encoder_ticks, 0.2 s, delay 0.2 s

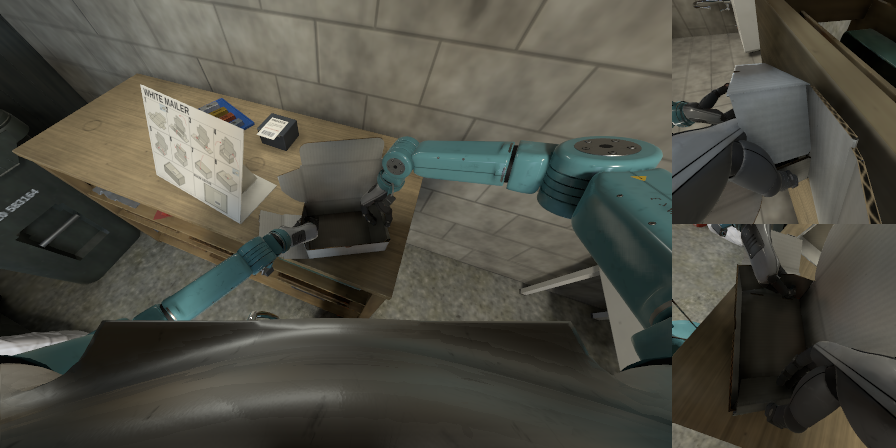R joints 75 25 -103 80 81 -61 4, 432 -131 79, -35 -37 -86, 49 71 -51, 31, tips 16 27 123, 21 69 124, 5 77 124. L joints 10 27 -46 94 2 -18 -42, 460 97 35, 83 10 -56, -12 99 -1, 0, tips 13 -37 125, 23 -47 124, 7 -49 122. Torso joints 450. Base. Head 0 60. Camera 95 0 640, 51 0 -86, 0 -100 0
2901,2336,880,2954,2965,1352,2094,31,16,27,123,21,69,124,5,77,124,2161,2357,1523,3123,2066,1841,1565,0,13,-37,125,23,-47,124,7,-49,122,450,0,0,2048,2049,2726

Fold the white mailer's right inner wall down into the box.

2880,2381,882,3004,2929,1436,1939,45,15,16,124,21,77,125,4,77,125,2162,2358,1521,3112,2067,1847,1565,0,21,-68,111,19,-34,118,5,-39,115,449,0,0,2048,2049,2726
